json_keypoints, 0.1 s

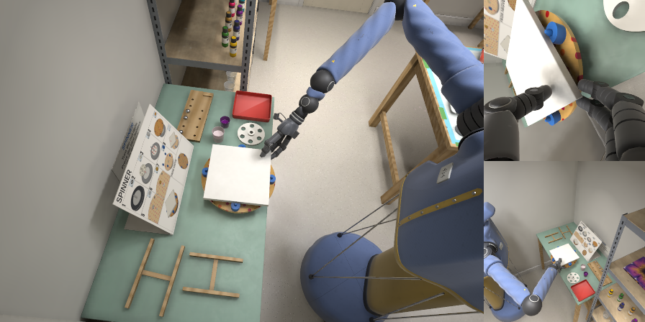R 682 -127 98, 34 62 -71, -34 -62 -70, 41, tips 0 -32 176, 15 31 178, -15 31 178. Base. Camera 599 550 1114, 14 -50 -85, -93 -37 6
{"arm": {"points": [640.7, -201.3, 183.6, 691.9, -108.4, 119.7, 671.2, -146.5, 76.8], "thumb": [0.0, -32.2, 176.5], "index": [15.2, 31.3, 177.8], "middle": [-15.2, 31.4, 177.8]}, "base": [0.0, 0.0, 0.000]}

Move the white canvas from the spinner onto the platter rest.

{"arm": {"points": [641.7, -199.3, 182.1, 692.0, -108.5, 116.0, 673.5, -142.3, 77.8], "thumb": [0.0, -27.2, 175.5], "index": [15.2, 28.5, 177.8], "middle": [-15.2, 28.5, 177.8]}, "base": [-0.2, 0.1, 0.000]}
